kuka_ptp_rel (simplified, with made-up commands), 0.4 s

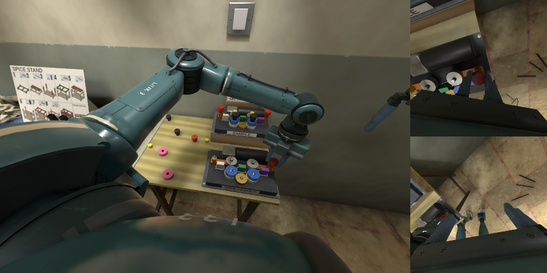R joints 105 31 -88 71 -81 104 -138, 546 -194 263, 0 0 -100, 0 -100 0, 110. L joints 98 15 -105 88 98 -78 68, 464 17 92, 0 0 -100, -6 -100 0, 28. Torso joints 348. Base. Camera 96 47 480, 59 42 -69, 58 -81 0

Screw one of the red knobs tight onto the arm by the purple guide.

L: PTP_REL {A1 0.05, A2 0.04, A3 0.02, A4 0.05, A5 0.03, A6 0.02, A7 0.25}
L: GRIP(42.9)
